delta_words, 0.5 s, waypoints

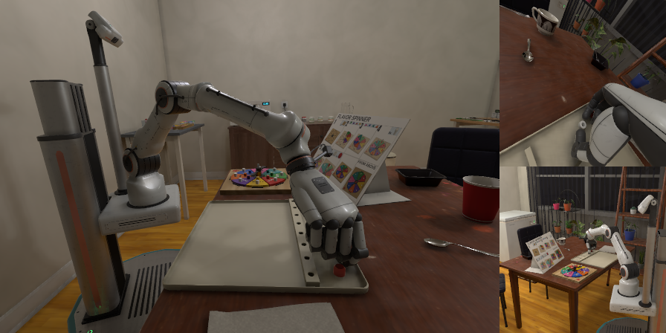R 162 333 448, 0 100 0, 44 0 -90, 13, tips 24 42 155, 25 91 156, 9 62 106, -14 57 94, -30 55 84. Base. Camera 336, -1 26 96, 100 4 0

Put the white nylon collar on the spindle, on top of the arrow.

R left 1 down 1 close 6t500506500i500496501m500500500r500500500l500500500 B500500500
